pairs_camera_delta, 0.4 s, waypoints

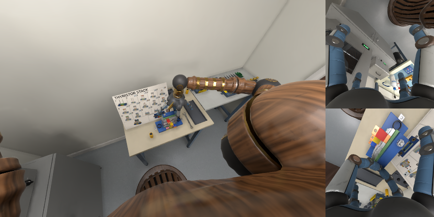R 92 21 813, 0 57 82, -18 -81 56, 6, tips 0 -13 163, 127 0 171, 0 13 163, -127 0 171. L -523 345 173, 0 57 82, 93 -31 21, 195, tips 0 110 179, 110 0 179, 0 -110 179, -110 0 179. Base. Head -22 55. Camera 855, 0 -57 -82

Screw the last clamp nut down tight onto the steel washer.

R: position x=+1 y=+2 z=+1 rotation rx=-0.1 ry=+17.0 rz=+24.3 grip=-6 thumb thumb_x=+0 thumb_y=+16 thumb_z=-15 index index_x=-2 index_y=+0 index_z=+1 middle middle_x=+0 middle_y=-25 middle_z=-22 ring ring_x=+2 ring_y=+0 ring_z=+1 | L: position x=+0 y=+0 z=+0 rotation rx=+0.1 ry=+0.0 rz=+0.0 | base forward=+0 left=+0 turn_left=+0.0 | head pan=+0.1 tilt=+0.0
